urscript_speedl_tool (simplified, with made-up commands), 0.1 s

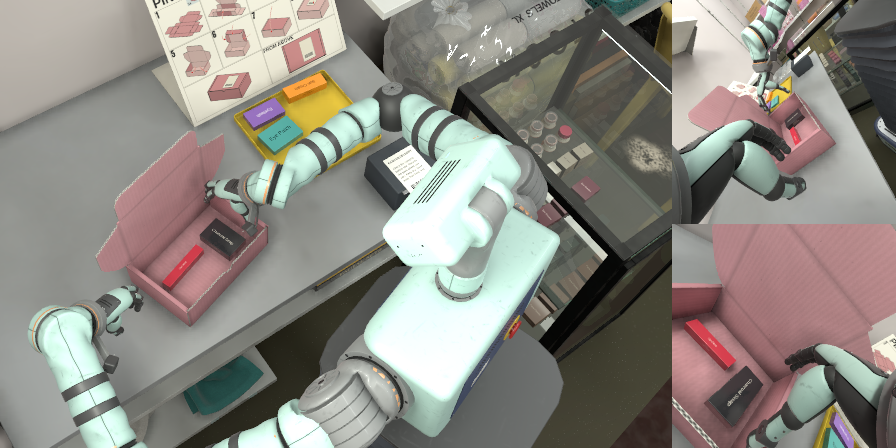R -113 1380 786, -1 100 0, -84 -1 54, 81, tips 12 -12 102, 18 91 103, 3 91 104. L -271 1328 536, 4 100 8, -45 9 -89, 34, tips 13 -16 104, 18 -63 105, 4 -63 105. Base. Camera 2340, 6 87 48, 100 -7 0

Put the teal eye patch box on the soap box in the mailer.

right: speedl(in_tool([-0.239, -0.063, -0.032, 0.09, 0.01, -1.48]), a=5)
right: rq_move(0)
right: set_thumb([0.000, 0.000, 0.000])
right: set_index([0.000, 0.000, 0.000])
right: set_middle([0.000, 0.000, 0.000])
left: speedl(in_tool([0.000, 0.000, 0.000, 0.00, 0.00, 0.00]), a=5)
left: rq_move(147)
left: set_thumb([0.000, 0.000, 0.000])
left: set_index([0.000, 0.000, 0.000])
left: set_middle([0.000, 0.000, 0.000])
set_base([0.000, 0.000, 0.00])
